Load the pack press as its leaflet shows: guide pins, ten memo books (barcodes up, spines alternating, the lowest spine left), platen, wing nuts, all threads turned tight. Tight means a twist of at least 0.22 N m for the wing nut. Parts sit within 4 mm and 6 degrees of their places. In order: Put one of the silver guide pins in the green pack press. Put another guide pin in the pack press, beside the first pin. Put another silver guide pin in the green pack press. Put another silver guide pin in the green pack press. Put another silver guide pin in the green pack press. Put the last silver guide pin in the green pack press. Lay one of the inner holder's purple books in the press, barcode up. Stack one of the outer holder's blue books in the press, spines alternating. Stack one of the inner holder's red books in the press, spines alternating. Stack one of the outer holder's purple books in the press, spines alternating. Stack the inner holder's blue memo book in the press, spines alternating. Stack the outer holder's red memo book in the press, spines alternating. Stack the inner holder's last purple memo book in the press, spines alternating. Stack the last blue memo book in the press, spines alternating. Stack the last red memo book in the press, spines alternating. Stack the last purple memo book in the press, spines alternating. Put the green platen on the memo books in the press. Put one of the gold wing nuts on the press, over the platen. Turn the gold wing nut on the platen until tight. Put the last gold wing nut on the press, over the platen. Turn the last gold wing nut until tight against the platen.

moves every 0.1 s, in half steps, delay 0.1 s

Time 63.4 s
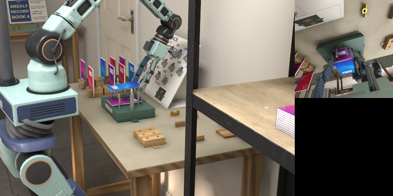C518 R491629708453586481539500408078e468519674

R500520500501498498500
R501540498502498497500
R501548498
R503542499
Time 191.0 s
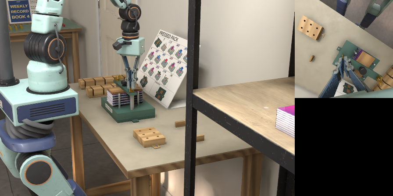C518 R484625683500600500406500535003e431491652

hold
R498498499500502500500
hold
R500502500
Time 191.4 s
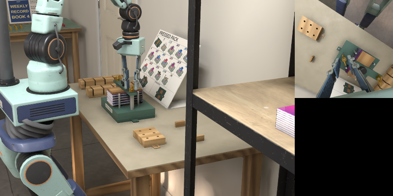C518 R484624683500600500407500536040e431491652

hold
R500496500
R500470500
R502444501500496500500
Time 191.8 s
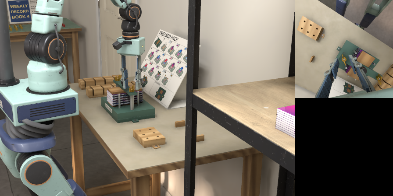C518 R484622682500600500407500536040e430491650

R509424505500488500500
R516414509500478500500
R519412511500472500500
R520418509500470500500
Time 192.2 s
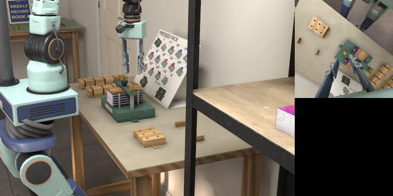C518 R486606684500600501403500525040e425489643

R518432508499474502500
R515446506499480502500
R510470503500488500500
hold
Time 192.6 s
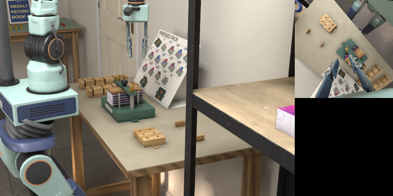C518 R489592685500600501400500507040e422488639

R500500500
hold
hold
hold
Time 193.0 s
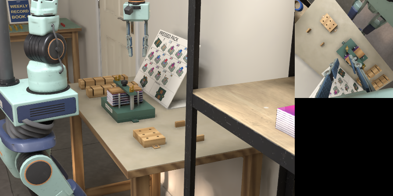C518 R489592685500600501400500507040e422488639

hold
hold
hold
hold
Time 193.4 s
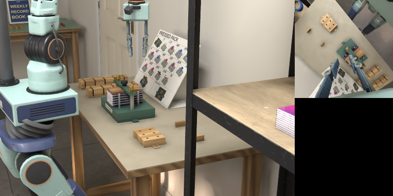C518 R489592685500600501400500507040e422488639

done
